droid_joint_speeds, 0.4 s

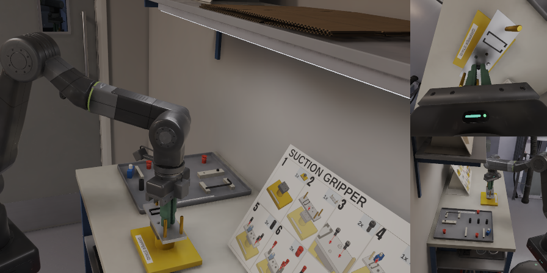R joints 56 36 64 0 79 20, 323 -503 99, 0 -1 -100, 97 25 0, 9. Torso joints 333. Base. Camera -211 -1095 644, 68 63 -38, 69 -72 6

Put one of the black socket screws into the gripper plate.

[0.00, 0.01, -0.02, 0.02, 0.02, 2.09, 1.00, 0.000, 0.000, 0.000, 0.000]
